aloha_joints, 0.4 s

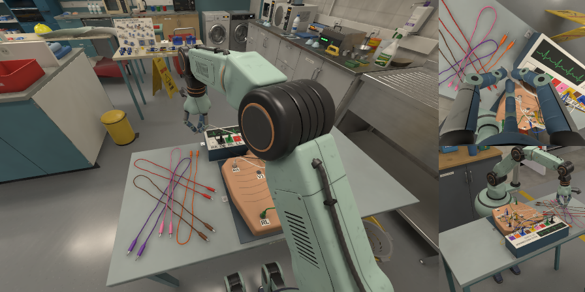R joints -16 30 59 -1 80 105, 563 158 174, 1 3 -100, 1 -100 -3, 11, tips 0 -18 147, 11 1 146, -11 2 145. Torso joints 186. Base. Head -13 46. Camera 56 192 587, 68 -16 -72, -22 -97 0
[-0.271, 0.522, 1.028, -0.026, 1.401, 1.827, 0.07, 0.000, -0.018, 0.147, 0.011, 0.001, 0.146, -0.011, 0.002, 0.145, 0.186, 0.000, 0.000, 0.000, -0.225, 0.799]

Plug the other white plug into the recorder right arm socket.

[-0.376, 0.583, 0.975, -0.310, 1.470, 1.848, 0.00, 0.000, -0.018, 0.147, -0.005, 0.000, 0.138, 0.005, 0.000, 0.138, 0.186, 0.000, 0.000, 0.000, -0.223, 0.799]
